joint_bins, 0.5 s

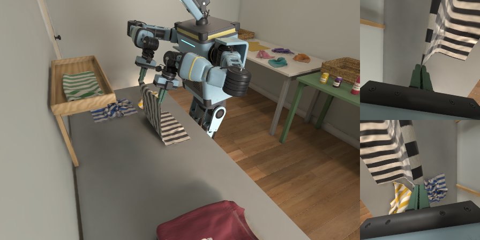R joints 110 22 -94 118 79 -88 7, 394 -40 1100, 36 0 -93, 93 1 36, 1. L joints 101 65 -85 132 77 -87 -24, 396 272 1103, 35 0 -93, -93 0 -35, 2. Torso joints 514. Base. Camera 715 1145 1611, -36 -75 -56, -90 44 0

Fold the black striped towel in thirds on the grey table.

111 126 112 104 97 146 114 2 113 115 110 101 97 155 122 0 128 128 128 128
